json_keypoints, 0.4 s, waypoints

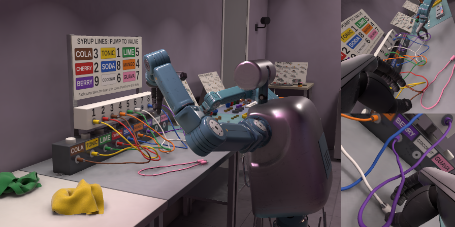R 560 -257 39, 1 1 -100, 99 -12 1, 24, tips 15 27 124, 24 66 125, 6 67 125. L 423 369 288, 9 -17 -98, -58 79 -19, 25, tips 15 -27 124, 24 -67 126, 6 -67 125. Base. Camera -231 1576 520, 44 -88 -18, -89 -45 0
{"right": {"points": [559.1, -257.3, 159.4, 538.2, -254.0, 39.2, 582.2, -259.1, 39.6], "thumb": [15.0, 27.3, 124.0], "index": [23.7, 66.3, 125.4], "middle": [6.1, 66.9, 125.2]}, "left": {"points": [412.9, 390.0, 405.7, 410.4, 387.1, 283.6, 436.5, 351.3, 292.3], "thumb": [15.1, -26.6, 124.5], "index": [23.5, -66.7, 125.6], "middle": [6.2, -66.7, 125.3]}, "base": [0.0, 0.0, 0.000]}

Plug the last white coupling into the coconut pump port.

{"right": {"points": [559.5, -257.9, 138.3, 539.5, -256.2, 17.9, 583.6, -261.7, 18.8], "thumb": [15.3, 26.9, 124.5], "index": [23.7, 66.8, 125.4], "middle": [6.1, 67.1, 125.2]}, "left": {"points": [413.0, 390.0, 405.7, 410.6, 387.0, 283.7, 436.5, 351.4, 292.3], "thumb": [15.2, -26.1, 124.7], "index": [23.5, -66.7, 125.7], "middle": [6.2, -66.2, 125.5]}, "base": [0.1, 0.0, 0.000]}
